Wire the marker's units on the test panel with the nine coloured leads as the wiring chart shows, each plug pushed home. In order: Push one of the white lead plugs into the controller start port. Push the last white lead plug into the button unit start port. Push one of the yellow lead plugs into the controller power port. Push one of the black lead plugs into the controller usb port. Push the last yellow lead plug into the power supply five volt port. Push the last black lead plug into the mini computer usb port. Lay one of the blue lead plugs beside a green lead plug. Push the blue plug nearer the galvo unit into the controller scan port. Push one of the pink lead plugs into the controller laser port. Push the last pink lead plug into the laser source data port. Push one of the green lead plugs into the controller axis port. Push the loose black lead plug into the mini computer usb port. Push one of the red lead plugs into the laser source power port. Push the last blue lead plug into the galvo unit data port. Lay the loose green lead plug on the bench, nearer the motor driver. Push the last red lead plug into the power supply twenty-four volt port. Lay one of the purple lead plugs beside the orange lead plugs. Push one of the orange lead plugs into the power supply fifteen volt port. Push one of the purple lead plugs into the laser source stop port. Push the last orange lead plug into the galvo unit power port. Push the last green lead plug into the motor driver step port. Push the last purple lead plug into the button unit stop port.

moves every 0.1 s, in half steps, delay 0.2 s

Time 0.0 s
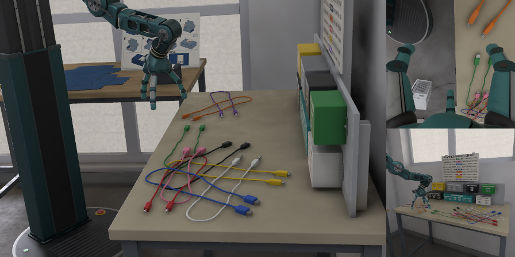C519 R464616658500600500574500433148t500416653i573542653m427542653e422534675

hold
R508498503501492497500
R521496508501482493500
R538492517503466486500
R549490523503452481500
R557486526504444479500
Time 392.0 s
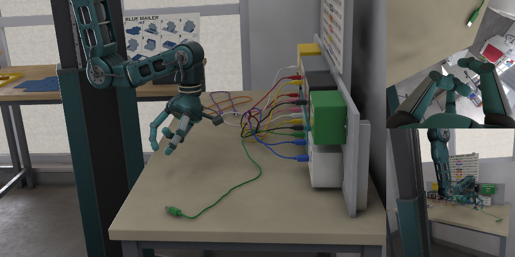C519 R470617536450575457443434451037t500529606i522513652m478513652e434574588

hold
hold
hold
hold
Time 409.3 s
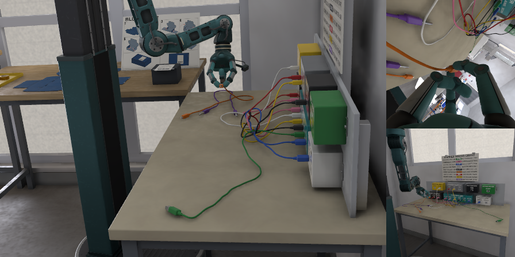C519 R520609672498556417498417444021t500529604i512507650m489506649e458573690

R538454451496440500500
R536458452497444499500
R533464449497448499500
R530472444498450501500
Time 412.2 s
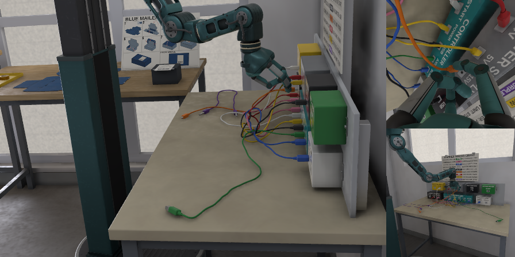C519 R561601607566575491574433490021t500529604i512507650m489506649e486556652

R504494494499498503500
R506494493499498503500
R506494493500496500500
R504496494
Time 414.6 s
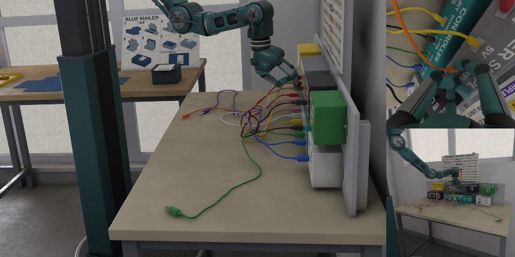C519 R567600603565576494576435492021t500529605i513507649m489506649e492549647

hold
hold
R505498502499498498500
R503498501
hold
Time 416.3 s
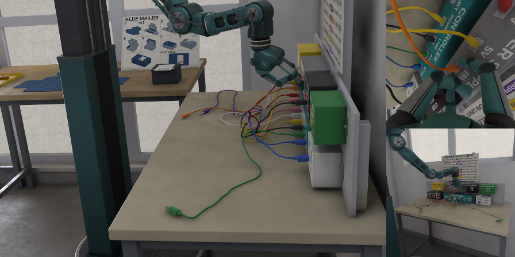C519 R568599603565575494575434493038t500530606i522513653m478513652e492549647

hold
Rt500500501
R498498501
R486486504499500498500
R470474506499502494500
R449472517498506486500
R429478532497512477500
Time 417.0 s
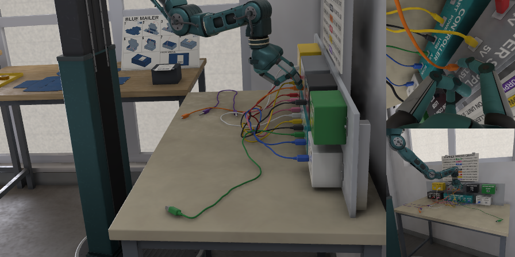C519 R565597604567574493574433493038t500530607i522513653m478513652e489552648

R420488558496524476500
R422494581495538478500
R427500599494546481500
R429506604492550482500
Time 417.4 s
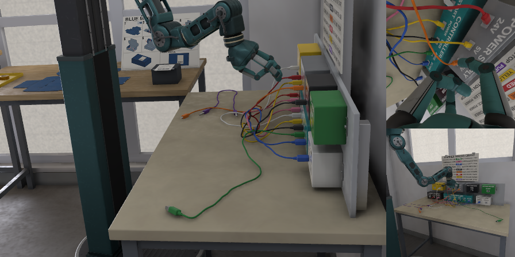C519 R549593614575563479561422484037t500529607i522513653m478513652e470568663

R442510599494550485500
R454516591496546491500
R470520582498542496500
R479524578502540499500
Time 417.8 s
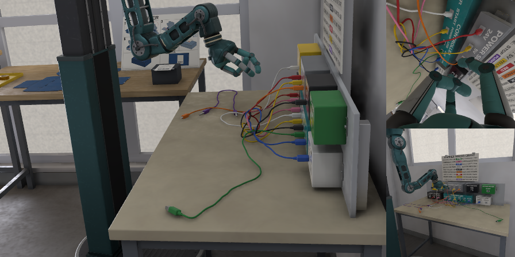C519 R536595634568554450544416469038t500530607i522513653m478513652e450574683

R485524576503540501500
R485526576503538501500
R485526578503540501500
R486528580504540500500
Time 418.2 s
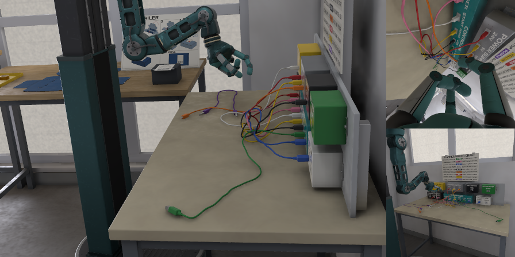C519 R532600650551554433533416457037t500530607i522513653m478513652e446575685

R488532583508542503500
R489538587513544505500
R494550594525548507500
R498558597534548507500
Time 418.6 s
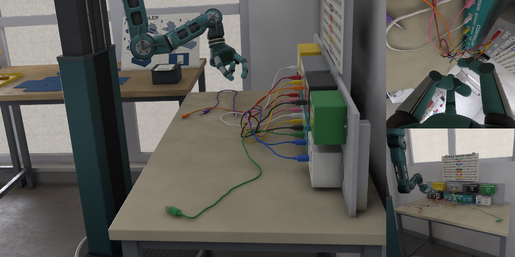C519 R528605665531557424522418447038t500530607i522513653m478513652e450574686

R500552581533540506500
R499540559525528502500
R500526535518518501500
R500514520511510500500
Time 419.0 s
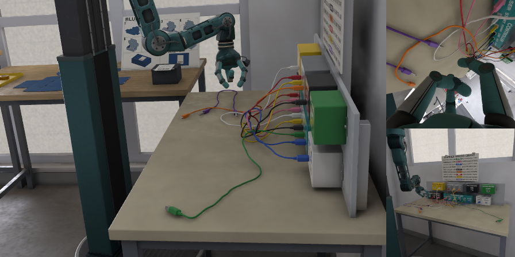C519 R527617684504573432504432427038t500530607i522513653m478513652e463572691

R499506509506504499500
hold
hold
hold
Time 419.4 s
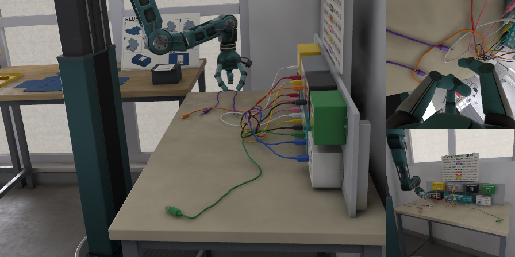C519 R526619687501576435501435424037t500529607i522513653m478513652e464572691

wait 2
R502512495
R502526490
R504542483500498500500
R505552481
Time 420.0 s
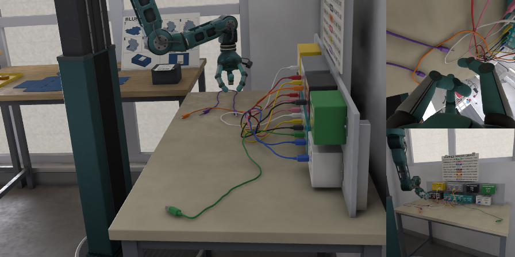C519 R527622686501576436501436424037t500530607i522513653m478513652e464572691

R504558483
R503556486
R503546492
R501534497502498499500
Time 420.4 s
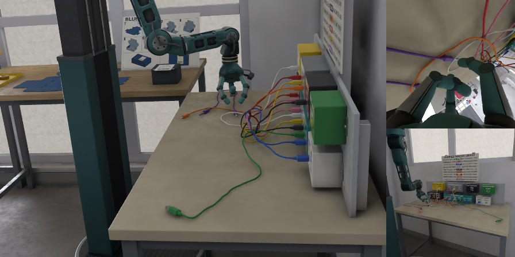C519 R528634683501576435502435424038t500530607i522513653m478513652e464572690

R500522500
R500512500
R500504500
hold
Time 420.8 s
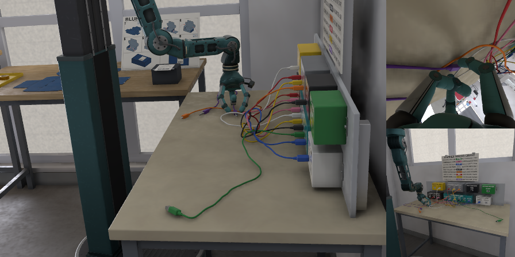C519 R528639682502577436502436423037t500529607i522513653m478513652e464572690

hold
R500500500
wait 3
Ri492495500m509495501
Ri483490493m516491494
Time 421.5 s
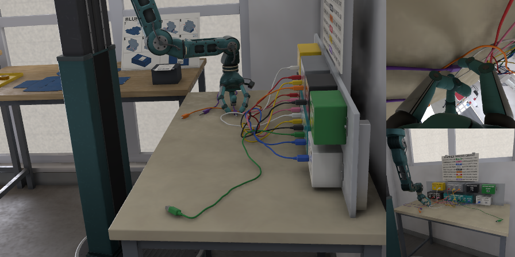C519 R528639682502577436502436423037t500529607i522513653m478513652e464572690

Ri483490492m517490493
Ri483490490m517490490
Ri483490489m518490489
Ri482490488m518490488
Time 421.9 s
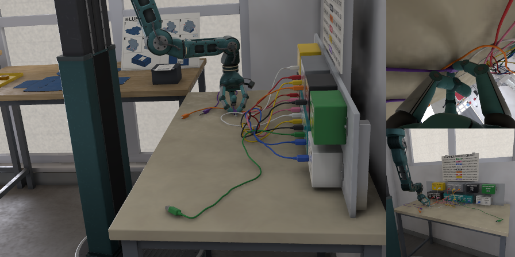C519 R528639682502577436502436423022t500530607i512507650m488507650e464572690

hold
Rt500500499
Rt500500498
hold
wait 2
